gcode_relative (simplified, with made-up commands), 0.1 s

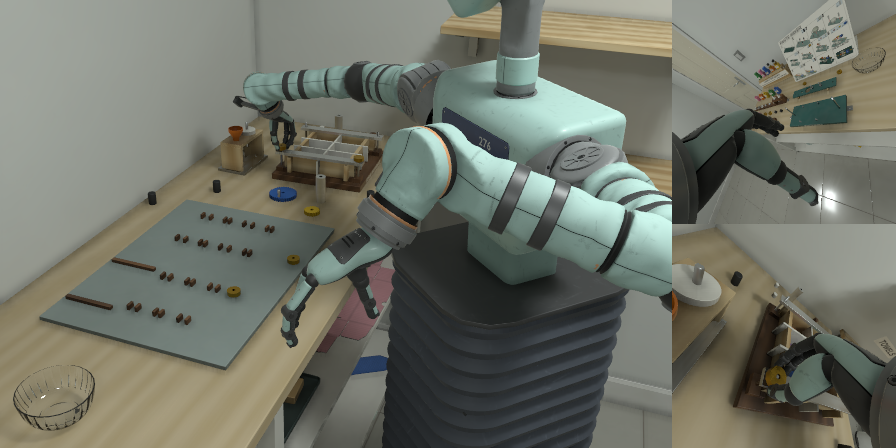R 122 -798 88, 4 3 -100, -91 -42 -5, 19, tips 11 22 104, 20 55 105, 5 54 105. L 484 316 361, 0 0 -100, -100 0 0, 81, tips 13 10 103, 18 -89 104, 3 -90 105. Base. Camera 754 893 828, -38 -79 -48, -91 42 2

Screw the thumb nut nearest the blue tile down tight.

T1 G91 G1 X0.0 Y0.0 Z0.0 A0.0 B0.0 C0.0 S4.0
T1 M100 (thumb) 0.7 -1.0 1.0
T1 M100 (middle) -0.2 1.0 0.2
T2 G91 G1 X-0.2 Y-0.2 Z0.3
